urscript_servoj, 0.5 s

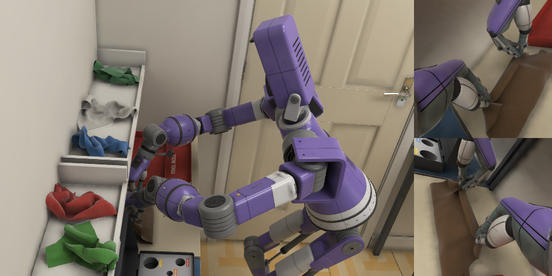R joints 77 25 -49 82 56 -64 -11, 596 -55 69, -1 0 -100, 65 76 0, 0, tips 17 41 125, 21 53 126, 4 50 126, -13 47 122. L joints 115 36 -109 94 53 -40 52, 588 81 78, 0 0 -100, -90 44 0, 0, tips 12 -41 125, 22 -51 126, 3 -52 126, -13 -47 122. Torso joints 376. Base. Camera 472 1266 1305, -7 -80 -59, -100 1 9
servoj([1.3491, 0.4410, -0.8515, 1.4318, 0.9784, -1.1154, -0.1999]) # right
rq_move(255) # right
set_thumb([0.017, 0.041, 0.125]) # right
set_index([0.021, 0.053, 0.126]) # right
set_middle([0.004, 0.050, 0.126]) # right
set_ring([-0.013, 0.047, 0.122]) # right
servoj([2.0008, 0.6358, -1.8964, 1.6363, 0.9299, -0.7039, 0.9037]) # left
rq_move(255) # left
set_thumb([0.012, -0.041, 0.125]) # left
set_index([0.022, -0.051, 0.126]) # left
set_middle([0.003, -0.052, 0.126]) # left
set_ring([-0.013, -0.047, 0.122]) # left
set_torso([0.376])
set_base([0.000, 0.000, 0.0000])

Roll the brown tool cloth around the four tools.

servoj([1.3350, 0.3868, -0.8634, 1.2798, 0.9732, -1.0222, -0.2837]) # right
set_thumb([0.016, 0.061, 0.117]) # right
set_index([0.019, 0.040, 0.121]) # right
set_middle([0.005, 0.044, 0.122]) # right
servoj([1.9128, 0.5517, -1.9085, 1.4687, 0.8538, -0.6494, 0.9788]) # left
set_thumb([0.017, -0.060, 0.118]) # left
set_index([0.020, -0.041, 0.121]) # left
set_middle([0.005, -0.045, 0.123]) # left
set_ring([-0.013, -0.048, 0.122]) # left
set_base([0.000, 0.000, 0.0001])
